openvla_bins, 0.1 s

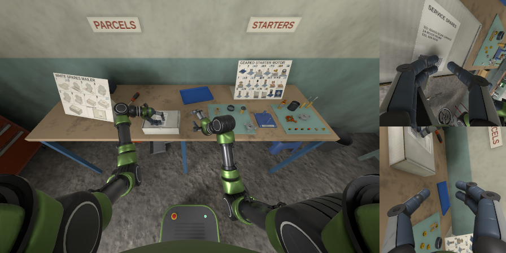R 27 -50 741, -53 -45 72, 0 -85 -52, 50, tips 0 -34 146, 12 33 146, -12 33 147. L -189 -39 833, 54 35 76, 80 -50 -34, 17, tips 0 17 145, 12 -17 147, -12 -17 147. Base. Head 0 53. Camera 1589, 0 -60 -80

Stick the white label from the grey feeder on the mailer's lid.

128 128 128 128 128 128 101 128 128 128 128 128 128 128 128 128 126 119 117 135 124 131 97 128 132 128 128 124 128 128 125 128 128 128 128 128 128
